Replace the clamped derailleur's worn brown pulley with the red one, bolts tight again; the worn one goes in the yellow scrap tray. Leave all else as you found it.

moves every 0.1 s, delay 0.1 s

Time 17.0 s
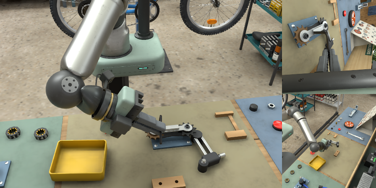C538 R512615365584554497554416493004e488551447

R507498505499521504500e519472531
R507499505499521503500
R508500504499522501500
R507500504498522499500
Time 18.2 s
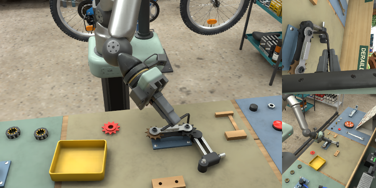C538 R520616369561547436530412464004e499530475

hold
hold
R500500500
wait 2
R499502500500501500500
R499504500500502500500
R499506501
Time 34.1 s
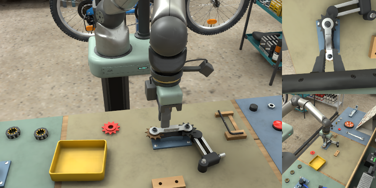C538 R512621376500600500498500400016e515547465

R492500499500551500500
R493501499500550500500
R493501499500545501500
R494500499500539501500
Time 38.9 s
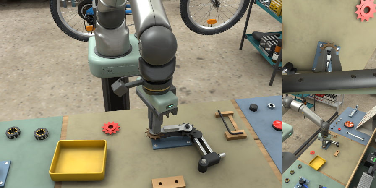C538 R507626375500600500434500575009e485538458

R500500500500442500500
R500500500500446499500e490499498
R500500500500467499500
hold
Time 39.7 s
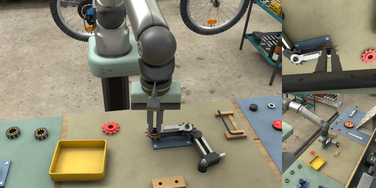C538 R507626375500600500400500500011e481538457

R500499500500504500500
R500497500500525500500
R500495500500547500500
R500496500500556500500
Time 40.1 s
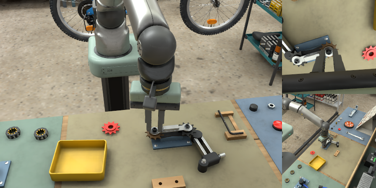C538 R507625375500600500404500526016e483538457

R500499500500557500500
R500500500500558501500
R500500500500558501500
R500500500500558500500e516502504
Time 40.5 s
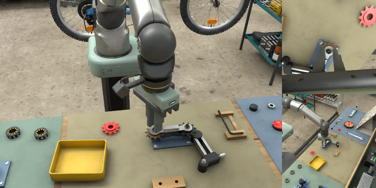C538 R507624375500600500459500591016e488538459

R500500500500558500500
R501500500500558500500
R500500500500558500500
R500501501500558500500
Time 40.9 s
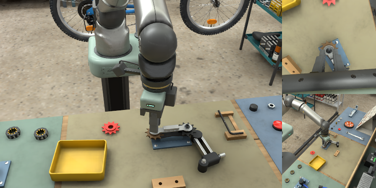C538 R507624375500600500545500589016e495539461

R500500500500558500500
R500500500500558500500e516505502
R500500500500558500500
R500500500500558500500
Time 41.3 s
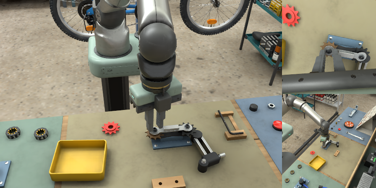C538 R507624375500600500598500521016e501540462

R499500500500558500500
R500500500500558500500
R501501500500558500500e516508502
R500500500500558500500
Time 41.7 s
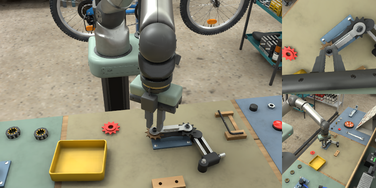C538 R507624375500600500577500437016e507543463

R500500500500558500500
R499500500500558500500e516510501
R500501500500557500500
R501502500500557500500
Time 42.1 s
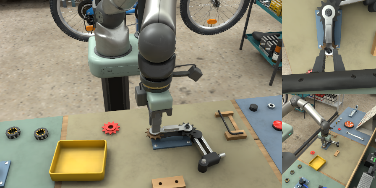C538 R507625375500600500500500400016e514547463

R500503500500558500500
R500503500500558500500
R500503500500554500500e515513500
R500502500500534500500
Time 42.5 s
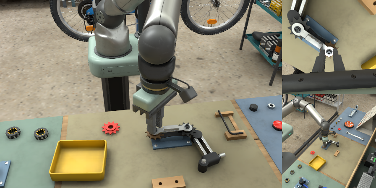C538 R507626375500600500423500437016e520552463

hold
hold
hold
R500500500500500500484
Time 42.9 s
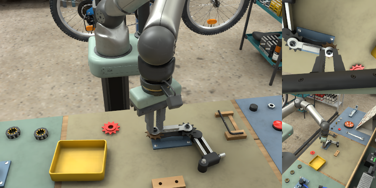C538 R507626375500600500412500453016e521553463

hold
hold
hold
R500500500500496500500
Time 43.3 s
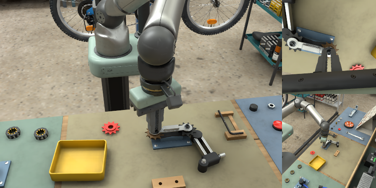C538 R507626375500600500412500453008e521553463

R500500500500475500500
R500500500500453500500
R500500500500444500500
R500500500500442500500
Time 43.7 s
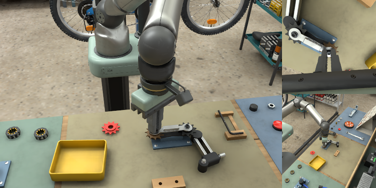C538 R507626375500600500444500417008e517549463

R500500500500442500500e487491499
R500500500500442499500
R500500500500442500500
R500500500500442500500
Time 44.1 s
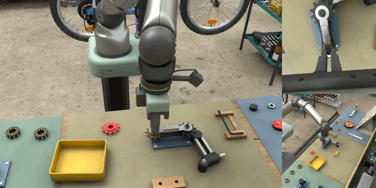C538 R507626375500600500529500404008e510545463

R500500500501442500500
R500500500501442500500e488494498
R500500500500442500500
R500500500500442500500
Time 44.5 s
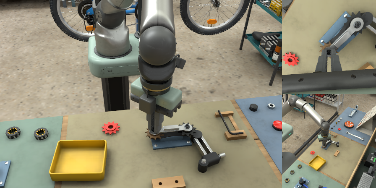C538 R507626375500600500593500463008e504542462

R500500500500443499500
R500500500500443499500
R500500500500442500500e488497498
R500500500500442500500
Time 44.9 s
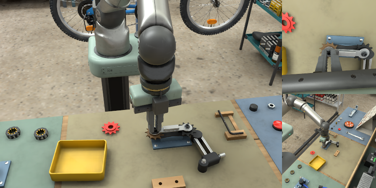C538 R507626375500600500587500548008e497540461

R500500500500442500500
R500500500500442500500
R500500500500442500500
R500500500500442500500
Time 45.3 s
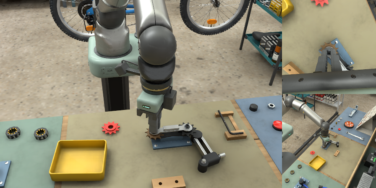C538 R507626375500600500517500599008e491538459

R500500500500442500500e489499497
R500500500500442500500
R500500500500442500500
R500500500500442500500
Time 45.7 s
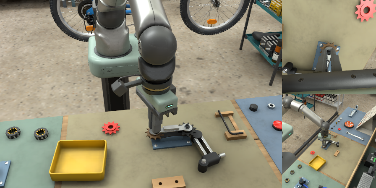C538 R507626375500600500434500575008e485538458

R500500500500442500500
R500500500501446500500
R500500500501467500500
R500500500500489499500
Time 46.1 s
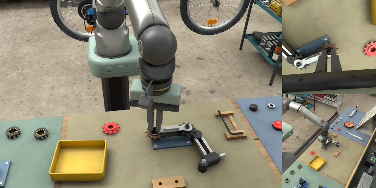C538 R507626375500600500400500504008e480538456

hold
R500500500500500500500
R500500500500500500510
R500500500500500500508
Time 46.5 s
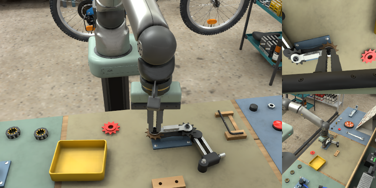C538 R507626375500600500400500499008e480538456

hold
hold
R500500500500504500500
R500497500500525500500e509499504
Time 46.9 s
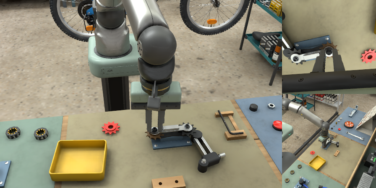C538 R507626375500600500400500500016e480538456

R500495500500547500500
R501496501500556500500
R500499500500558500500
R500500500500558500500
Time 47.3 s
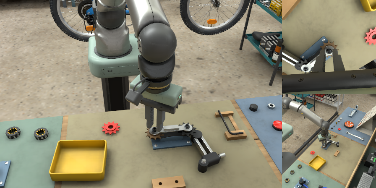C538 R507624375500600500424500565016e486538459

R500500500500558500500
R499500500501558500500
R500500500501558500500e517502503
R500500500500558501500
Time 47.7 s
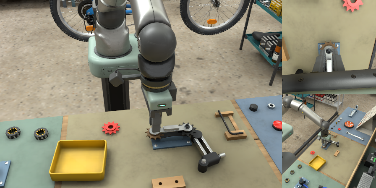C538 R507624375501600500503500600016e492538460

R501500501500557501500
R499500500500558500500
R500500500500558500500
R500500500500558500500
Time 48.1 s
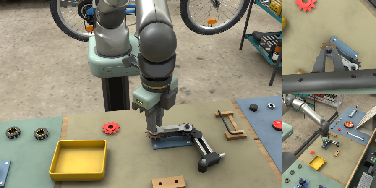C538 R507624375500600500579500561016e498539461

R500500499500558500500
R500500500500558500500e516507502
R500500500500558500500
R500500500500558500500
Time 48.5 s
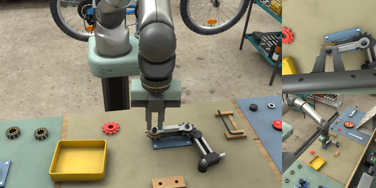C538 R507624375500600500597500476016e504542462

R500501500500558500500
R501501500500557500500e516508502
R500500500500557500500
R500500500500558500500
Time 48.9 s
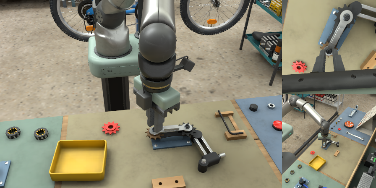C538 R507624375500600500543500410016e510545463

R500500500500558500500
R500502500500558500500e516511501
R500503500500558500500
R500503500500558500500
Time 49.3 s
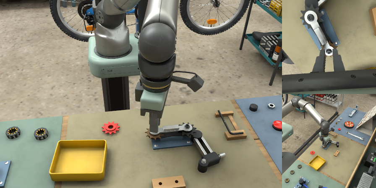C538 R507625375500600500457500410016e517549463

R499503500500554500500
R500502500500533500500
R500501500500511500500
hold
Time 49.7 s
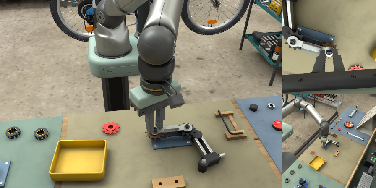C538 R507626375500600500412500453016e520552463

hold
R500500500500500500484
hold
hold
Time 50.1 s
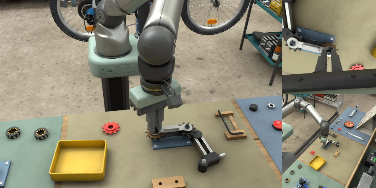C538 R507626375500600500412500453009e520552463

hold
R500500500500496500500
R500500500500475500500e497497500
R500500500500453500500
R500500500500444500500
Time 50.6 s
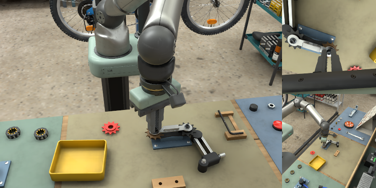C538 R507626375500600500427500431009e518550463

R500500500500443500500
R500500500500442500500
R500500500500442500500e487492499
R500500500500442499500
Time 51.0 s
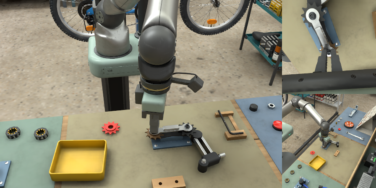C538 R507626375500600500507500400009e512546463

R500500500500442500500
R500500501500442500500
R500500501501442500500
R500500501501442500500e487494497
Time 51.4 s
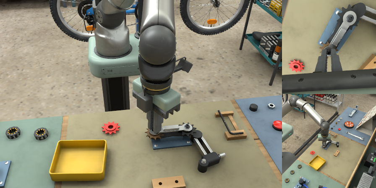C538 R507626375500600500582500443009e505542462

R500500501500442500500
R500500501500442500500
R500500501501442500500
R500500501501442500500e488498497
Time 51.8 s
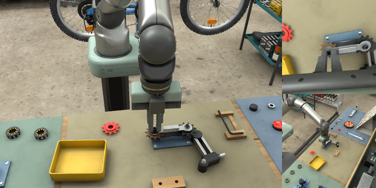C538 R507626375500600499596500528009e498540461

R500500501501442500500
R500500501500442500500
R500500501500442500500
R500500500500443500500
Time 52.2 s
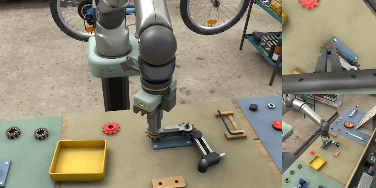C538 R507626375500600500538500592009e492538460

R500500500500443500500
R500500500500442500500
R500500500500442500500e490499497
R500500500500442500500
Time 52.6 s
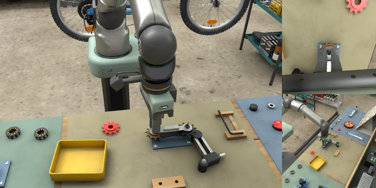C538 R507626375500600500452500588009e487538458

R500500500500442500500
R500500500500442500500
R500500500500446500500
R500500500500467500500
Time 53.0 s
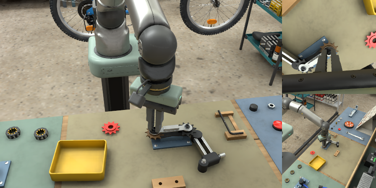C538 R507626375500600500402500519009e481538457

R500500500500489500500
hold
hold
R500500500500500500510
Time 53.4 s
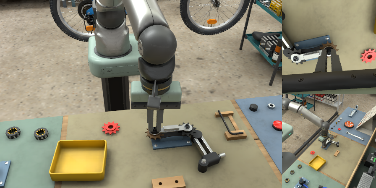C538 R507626375500600500400500500009e480538457

R500500500500500500508
hold
hold
R500498500500513500500
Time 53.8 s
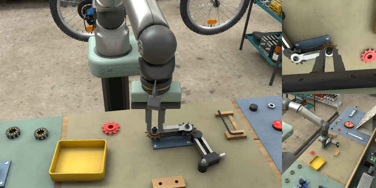C538 R507626375500600500400500500017e480538457

R500496500500537500500
R500495500500553500500e514499505
R500497500500558500500e516500505
R501499500500558500500
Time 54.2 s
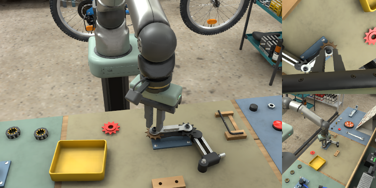C538 R507624375500600500424500565017e485538458

R500500500500558500500
R500501500500558500500
R500501500500558500500
R500500500501558500500
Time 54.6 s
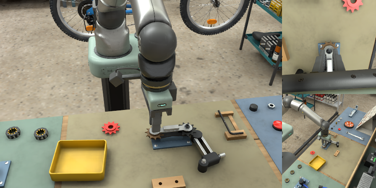C538 R507624375500600500503500600017e490538460

R500500501501558500500e516502503
R500500500500558500500
R501500500500558500500
R499500500500558500500
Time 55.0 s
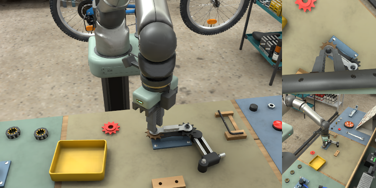C538 R507624375500600500579500561017e497539461

R500500500500558501500
R500500500500558500500
R500501500500558500500e516506503
R500500500500558500500
